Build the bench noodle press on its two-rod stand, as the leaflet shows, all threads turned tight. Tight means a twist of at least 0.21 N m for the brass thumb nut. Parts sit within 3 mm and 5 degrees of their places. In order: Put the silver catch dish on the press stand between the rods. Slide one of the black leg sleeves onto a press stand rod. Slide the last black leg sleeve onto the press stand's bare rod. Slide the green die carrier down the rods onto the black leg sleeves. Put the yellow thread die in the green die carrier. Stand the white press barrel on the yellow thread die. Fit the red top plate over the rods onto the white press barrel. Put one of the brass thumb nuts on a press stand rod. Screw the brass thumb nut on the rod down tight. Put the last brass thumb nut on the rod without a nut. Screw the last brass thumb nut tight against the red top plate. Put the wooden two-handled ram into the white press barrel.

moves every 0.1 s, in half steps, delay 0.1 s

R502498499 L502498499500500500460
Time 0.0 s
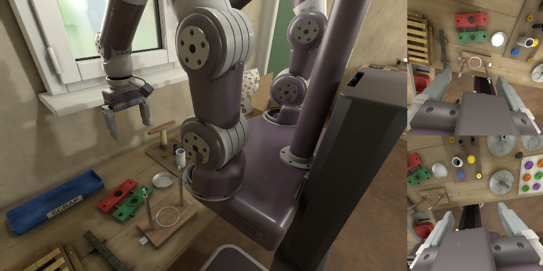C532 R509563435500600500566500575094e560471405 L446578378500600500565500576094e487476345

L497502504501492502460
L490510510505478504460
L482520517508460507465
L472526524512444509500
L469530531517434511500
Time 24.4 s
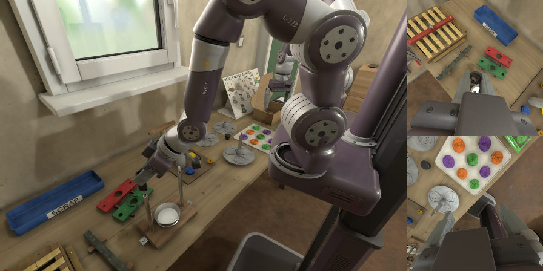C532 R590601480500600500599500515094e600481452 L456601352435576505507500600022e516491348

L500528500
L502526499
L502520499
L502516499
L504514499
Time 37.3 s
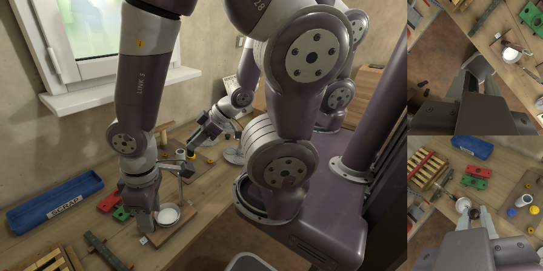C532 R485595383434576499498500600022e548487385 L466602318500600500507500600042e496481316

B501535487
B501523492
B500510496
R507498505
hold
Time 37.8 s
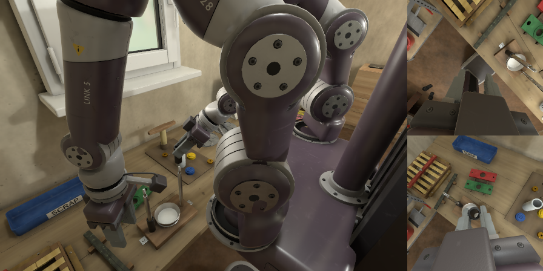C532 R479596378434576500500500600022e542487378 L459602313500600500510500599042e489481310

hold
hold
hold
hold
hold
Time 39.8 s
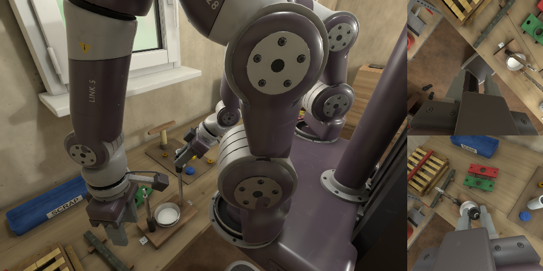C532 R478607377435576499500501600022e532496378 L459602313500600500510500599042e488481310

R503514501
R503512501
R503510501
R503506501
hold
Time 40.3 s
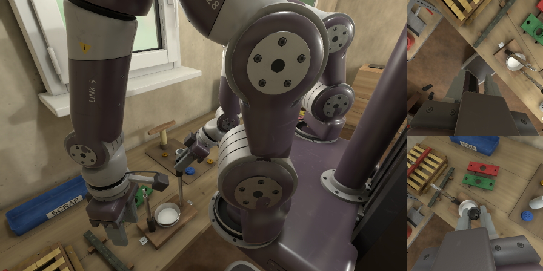C532 R478610378435576499500501600022e530499378 L459602313500600500510500599042e488481310

hold
hold
R503516501
R503536501
R503552501
R503562501
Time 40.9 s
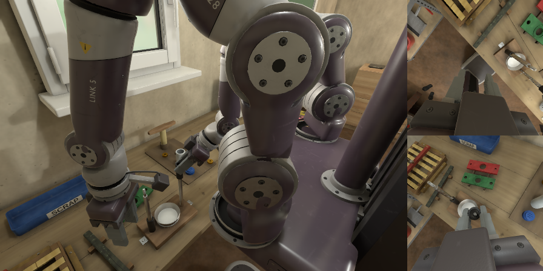C532 R478614378435576499500501600022e527502378 L459602313500600500510500599042e488481310

R503566501
R504568500
R504568500
R503568501
R503568501
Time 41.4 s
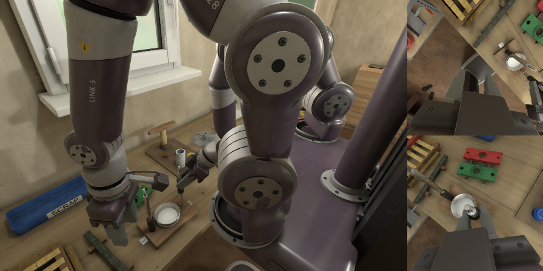C532 R478632377435576499500501600022e518520378 L459602313500600500510500599042e489481310

R503562501
R503548501
R503536501
R504526500
R504520500
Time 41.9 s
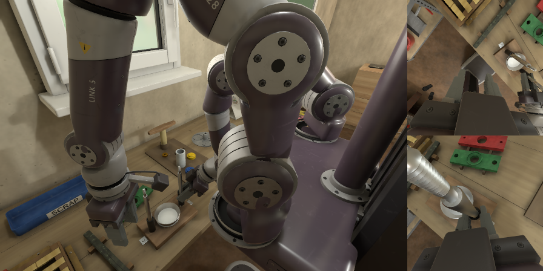C532 R478648377435576499500501600022e513535378 L459602313500600500510500599042e489481310

hold
hold
R502500499
hold
R503500501500500500520
hold
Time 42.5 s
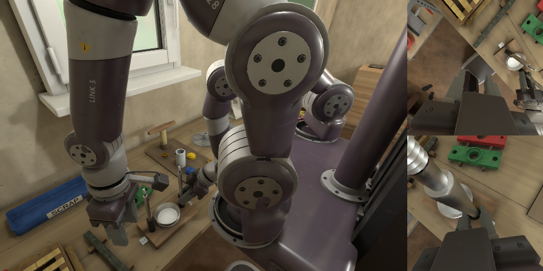C532 R478651377435576500500501600022e513538377 L459602313500600500510500599042e488481310

hold
R500498500
hold
hold
hold
R516484500 L497490520500498500532
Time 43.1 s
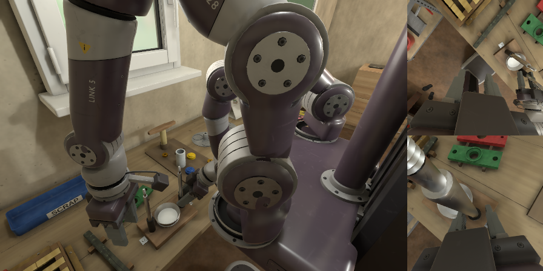C532 R478651377435576500500501600042e513538377 L459602313500600500510500599042e488481310

R531468503 L490484543500494500500
R549454514501504497500 L483482567500488500500
R563444526502508492500 L476484587500484500500
R574444541501514486500 L471492599500480500500
R575448552499520482500 L469506605503476501500
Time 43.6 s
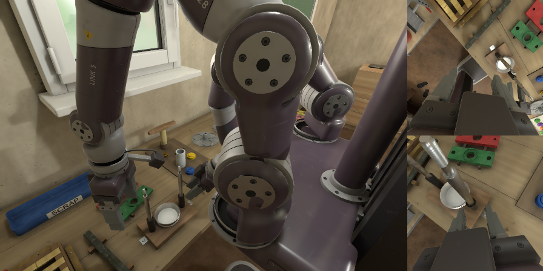C532 R488642380437577502503500600042e516529379 L454598326500600499502501600074e488481317

R577450562498524480500 L468520606503472501500
R576452570496528481500 L469528605503468501500
R573456576496532481500 L470534602503466501500
R569460578495536480500 L471538599503462501500
R567460582494538481500 L472550594503458501500
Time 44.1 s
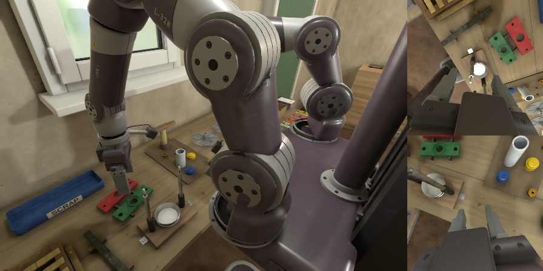C532 R509628399454588513529501596042e529507395 L445605356500600499472501596074e477492336

R567462582494540481500 L476560587501456502500
R570462580492542482500 L477572577501452502500
R573462576490544483500 L478582567503448501500
R576460570490544483500 L482592558504448503500
R581460562487544482500 L486596549504448503500
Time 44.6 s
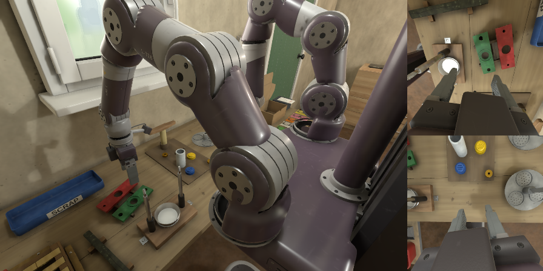C532 R525618418473594518559501581042e544495405 L438622376501600499438501578074e470508349

R590460553486544483500 L487594542503450501500
R596460544485544486500 L488590536501456502500
R599462534484544488500 L493572525501470502500
R603462527484546488500 L499552510503486501500
R603464520483544491500 L500528500
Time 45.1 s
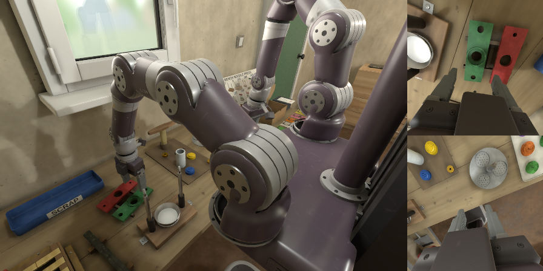C532 R551607432494599511588500548042e566482409 L435647387501600499412501547074e464533360

R598468516483542494500 L501508497501498502500
R577474510487534493500
R551482505492524493500 L502498499501500502500
R527490503495514496500 L499500498
hold
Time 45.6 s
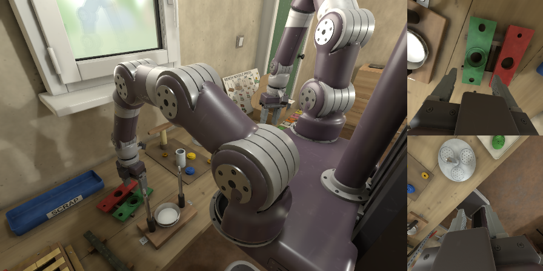C532 R570601435499600500598500519042e576479408 L435649387500600500411500546074e464534360

hold
hold
hold
hold
R501498497 L501498497
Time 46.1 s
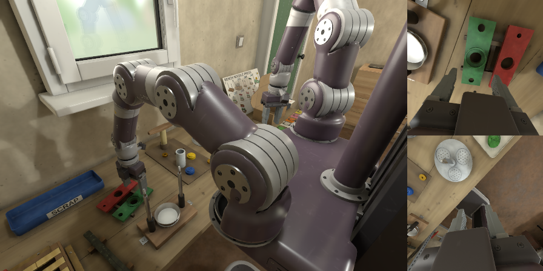C532 R571601435500600500598500518042e576479408 L435649387500600500411500546074e464534360

R500498496
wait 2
L501498497
hold
L501508497
L502524495
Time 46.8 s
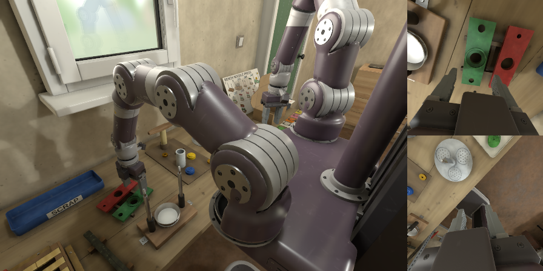C532 R571601435500600500598500518042e576479408 L435649387500600500411500546074e464534359

L502540492
L501548493
L502546495
L501538497
L502524499
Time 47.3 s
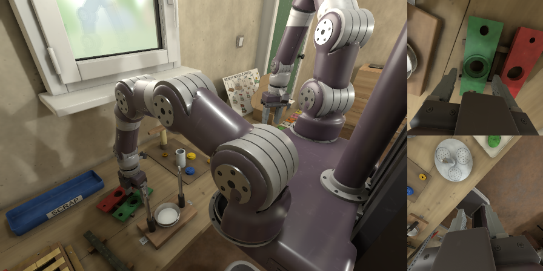C532 R570601435500600500598500518042e576479408 L435661386500600500411500546074e462545360

hold
hold
hold
hold
L499498498500500500460
L499498498500500500460
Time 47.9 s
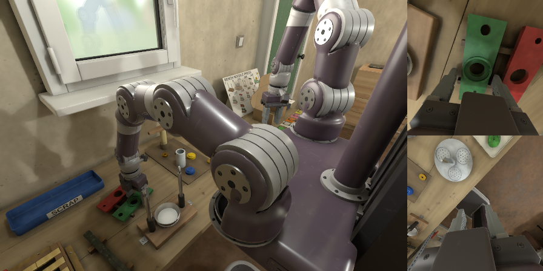C532 R571601435500600500598500518042e576479408 L435663386500600500411500546062e462546360

L502498499500500500460
L502498499502500499490
L502488499502500499490
L501470497500500500490
L509444495500502500500
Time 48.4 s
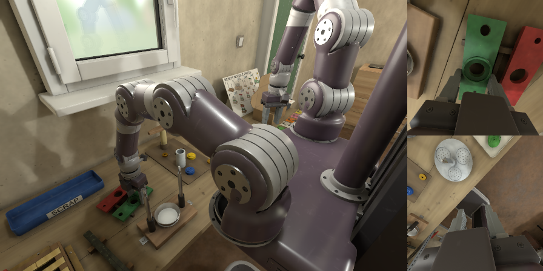C532 R570601435500600500598500518042e576479408 L435661386500600500411500546056e462545360

L525422491500506500500
L537410488500510500500
L546406483500512500500
L549408481499514498500
L552406482497514499500
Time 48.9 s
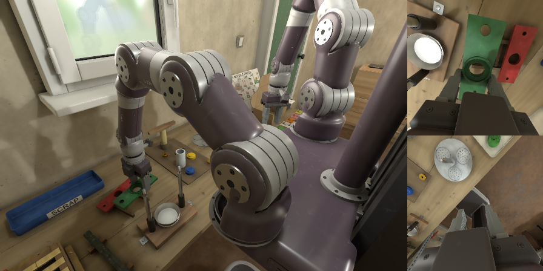C532 R571601435500600500598500518042e576479408 L443640383499600501415499552056e467525358

L555408483497514499500
L554406481499516498500
L554410481499516498500
L552414482499514498500
L542428485499514498500
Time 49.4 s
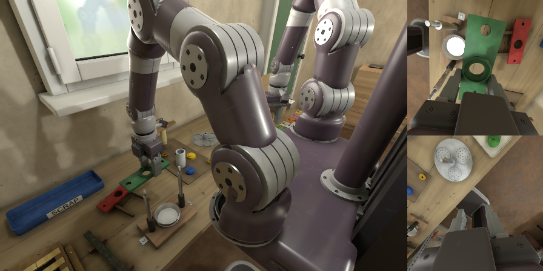C532 R571601435500600500598500518042e576479408 L457616379499600501423499563056e480501351

L530446488499510498500
L518466492498506501500
L509484495
hold
hold
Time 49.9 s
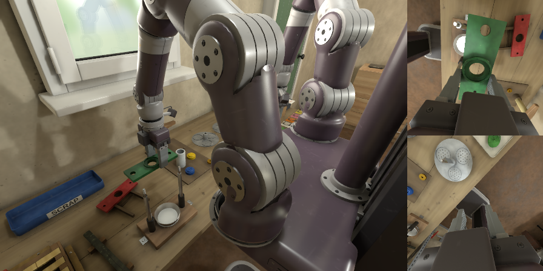C532 R571601435500600500598500518042e576479408 L463606377499600500427499568056e488492346

L513498486
L525500475
L535500464499500498500
L537502463
L531506469
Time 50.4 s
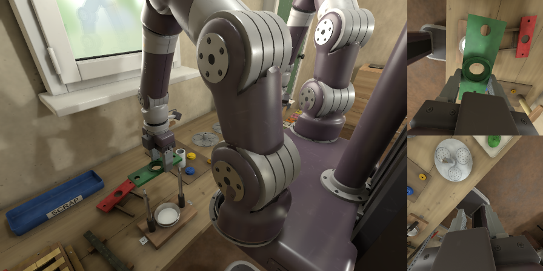C532 R571601435500600500598500518042e576479408 L469607371500600500427500568056e491489343

L522510478
L511514487
L504518495
L501524497
L501526497
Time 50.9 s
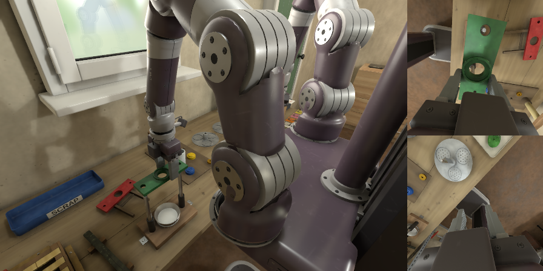C532 R571601435500600500598500518042e576479408 L472611368500600500427500568056e491491344

L501524497
L503522496
L502512499
hold
L501498497
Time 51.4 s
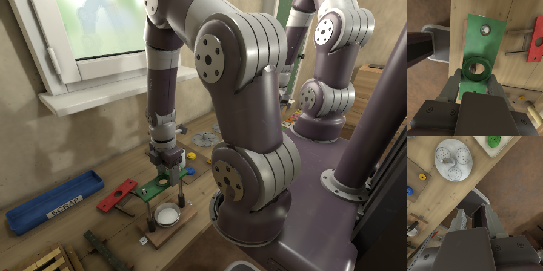C532 R570601435500600500598500518042e576479408 L472617368500600500427500568056e488495347

hold
hold
L501500497
L501504497
L501508497
L501508497
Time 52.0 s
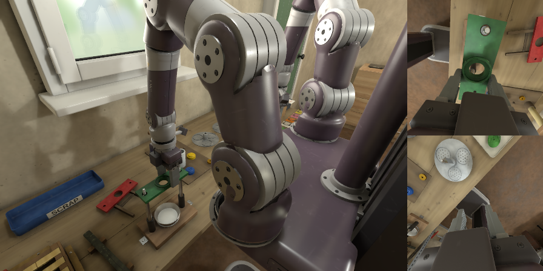C532 R571601435500600500598500518042e576479408 L472619368500600500427500568056e487496348

L501504497
hold
hold
L501516497
L501534497
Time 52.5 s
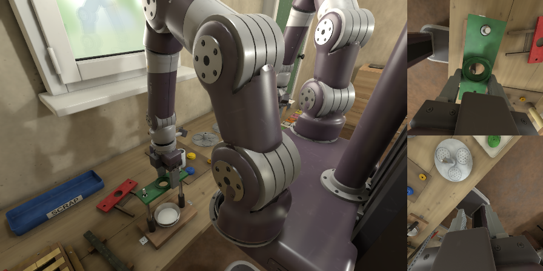C532 R571601435500600500598500518042e576479408 L472620368500600500427500568056e487497348

L501544497
L502546499
L501548497
L501548497
L501548497
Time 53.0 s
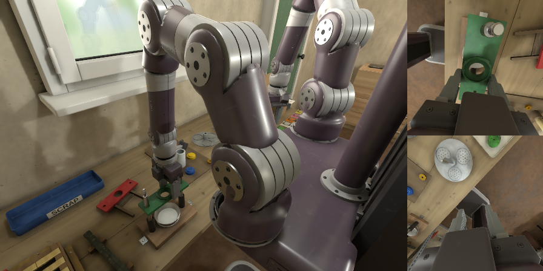C532 R571601435500600500598500518042e576479408 L472633368501600499427501568056e483507354

L501546497
L501538497
L502526499
L502520499
L501514497
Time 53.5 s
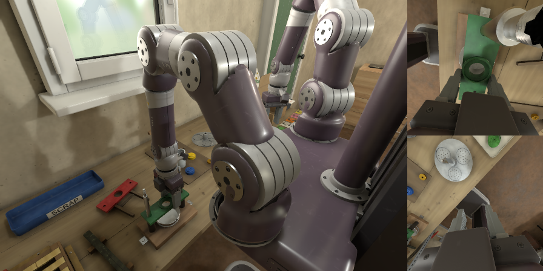C532 R571601435500600500598500518042e576479408 L472645368500600500427500568056e479518359

L501506497502498499500
hold
L501502497
hold
L501502497500500500500
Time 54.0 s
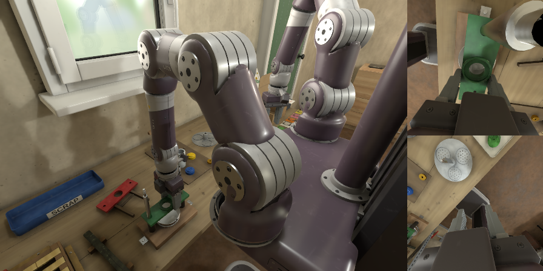C532 R571601435500600500598500518042e576479408 L472645368500600500426500568056e479519359

hold
hold
L501502497500500500516
hold
hold
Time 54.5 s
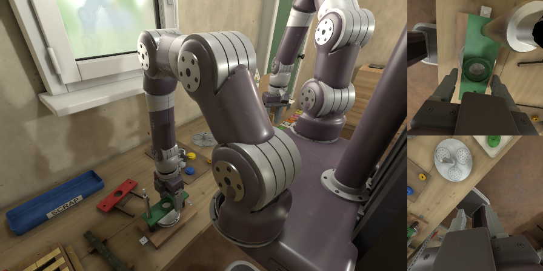C532 R571601435500600500598500518042e576479408 L472646368500600500426500568072e479519359

hold
hold
hold
L501482497500500500493
Re499500498 L502462499e503464496
Re498500497 L500438500e508442491
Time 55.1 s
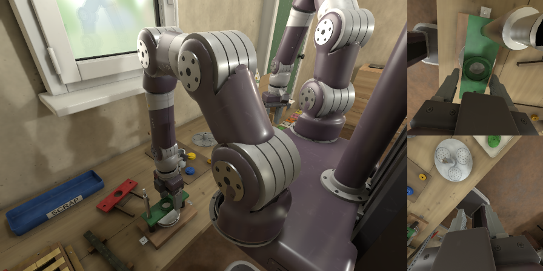C532 R571601435500600500598500518042e576479408 L472643368500600500426500568065e479518358

L500420500
L498408505
L495404512500502500500
L494404522
L492408530499504498500
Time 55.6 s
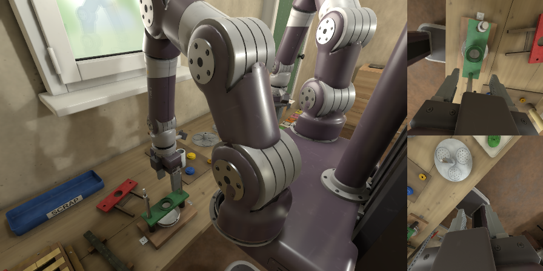C532 R571601435500600500598500518042e576479408 L471621370500600501427499568065e485499352

L484414546499506498500
L481424559500506500500
L478448567500506500500
L478476567500506500500
L482502554500506500500
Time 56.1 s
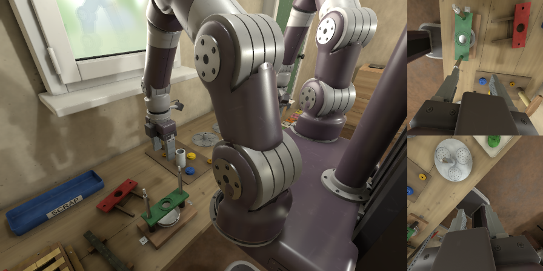C532 R571601435500600500598500518042e576479408 L466603385500600500430500572065e491490348

L489516534
L496514514
hold
L501498497
hold
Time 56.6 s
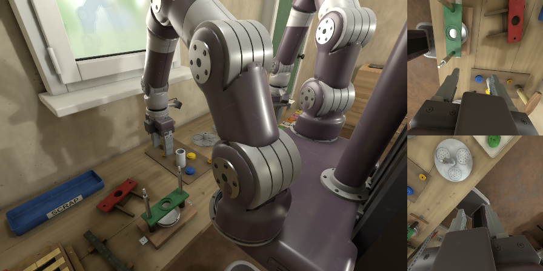C532 R571601435500600500598500518042e576479407 L464605391500600500432500573065e489494353

hold
B503494500
B507484500
B512472500
B516461500
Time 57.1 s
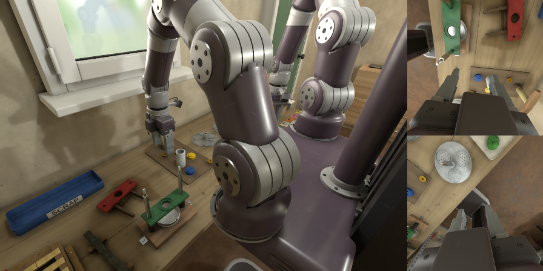C532 R571600438500600501598500518042e577479411 L465605395500600501432499573065e490494356

B520452500
B523446500
B525442500
B526441500
B525442500
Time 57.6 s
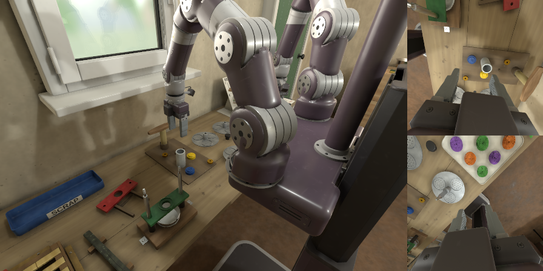C532 R583601471500600500598500518042e588479444 L477605428500600500432500573065e501494389

B524445499
B521451499
B517459500
B513468500
B509479500
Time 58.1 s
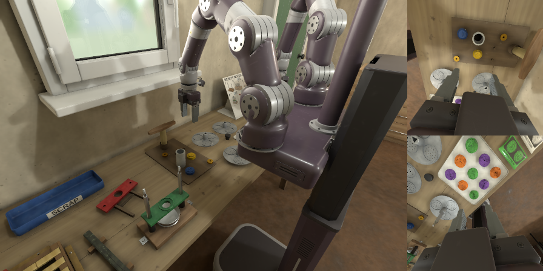C532 R592601496500600500598500518042e596479465 L485605452500600500432500573065e509494411

B504491500
hold
hold
hold
hold
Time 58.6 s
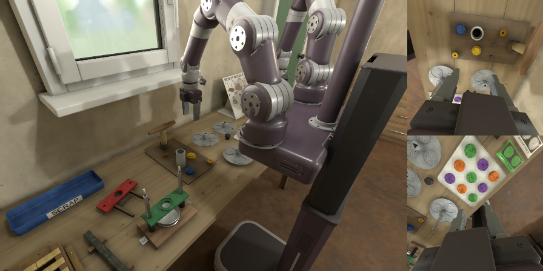C532 R592600498500600500598500518042e598479471 L486605455500600501432500573065e511494417

hold
hold
hold
hold
hold
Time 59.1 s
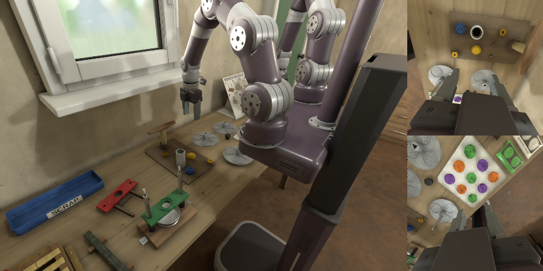C532 R593601499500600500598500518042e598479471 L487605455500600500432500573065e511494417

L499520498
L498544501
L497568502
L495588503
L495600503
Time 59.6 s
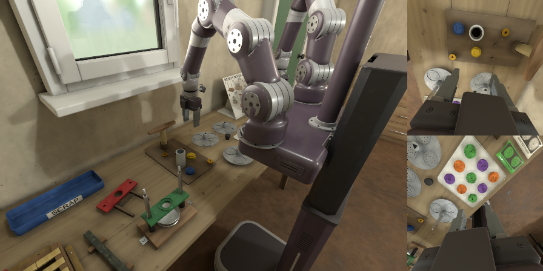C532 R593601499500600500598500518042e598479471 L486619456500600500432500573065e507504423

L497604502
L497602502
L497594502
L497574502
L497552499
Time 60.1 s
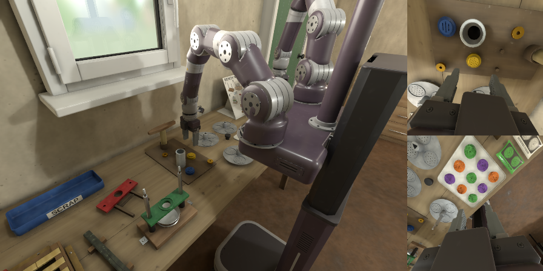C532 R593601499500600500598500518042e598479471 L485645457500600500432500573065e501524432

L499526498
hold
hold
L503514494500498500500
L505534488
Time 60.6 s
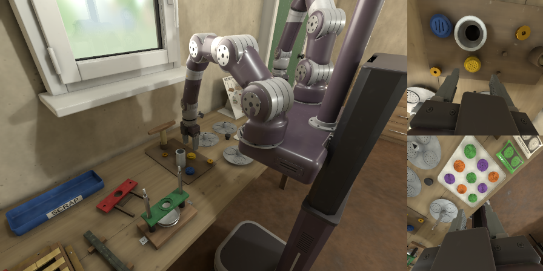C532 R593601499500600500598500518042e598479471 L485649457500600500432500573065e501528432

L505548488500498500500
L502550492
L502544495
L501532497
L500516500
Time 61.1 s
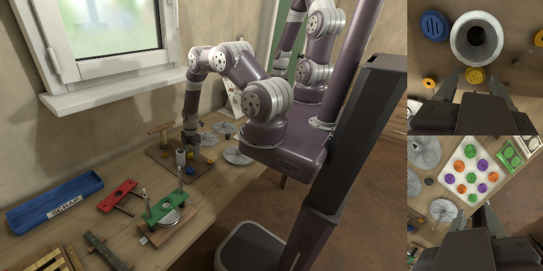C532 R593601499500600500598500518042e598479471 L485662455500600500431500572065e499539434

hold
hold
L501498497
L501498497501500502460
L499498498500500500460
L501498497500500500460
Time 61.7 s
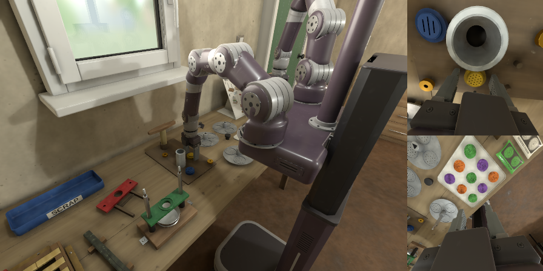C532 R593601499500600500598500518042e598479471 L485662455500600500431500572044e499540434

L501498497500500500490
L501496497500500500490
L499480498500500500490
L500458500500502500500
L502434499500518500500
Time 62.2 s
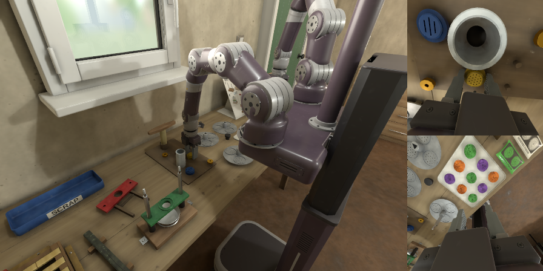C532 R593601499500600500598500518042e598479471 L485661455500600500431500572043e500538434

L502414496500536500500
L501402493500550500500
L499398487497556499500
L496404468497556499500
L492416445499554498500
